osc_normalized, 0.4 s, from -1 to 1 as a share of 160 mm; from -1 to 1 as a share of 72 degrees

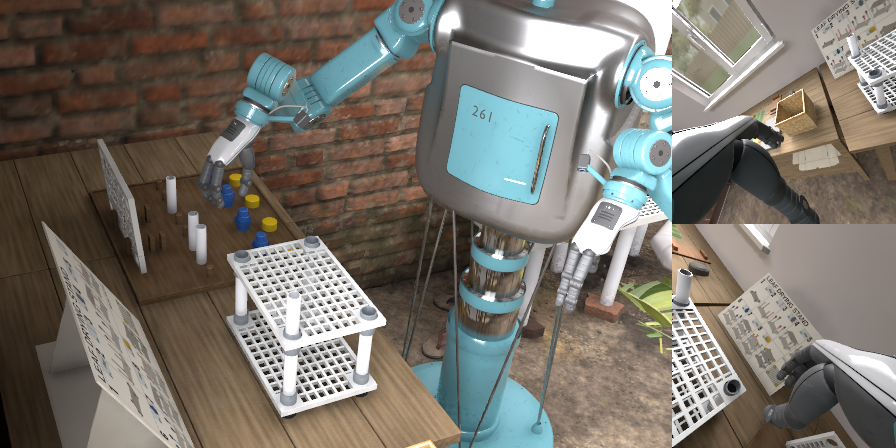R 511 -335 282, 0 1 -100, 98 -19 0, 40, tips 15 19 124, 22 74 126, 4 74 125. L 387 272 310, 0 0 -100, -100 0 0, 96, tips 15 12 123, 21 -106 124, 4 -106 125. Base. Camera 1481 524 1037, -71 -46 -53, -58 81 7

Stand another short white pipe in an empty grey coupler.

[-0.333, -0.609, -0.178, -0.002, 0.003, -0.209, 0.18, 0.000, 0.000, 0.000, 0.000, 0.000, 0.000, 0.000, 0.000, 0.000, 0.000, 0.000, 0.000, 0.000, 0.000, 0.000, -1.00, 0.000, 0.000, 0.000, 0.000, 0.000, 0.000, 0.000, 0.000, 0.000, 0.000, 0.000, 0.000]
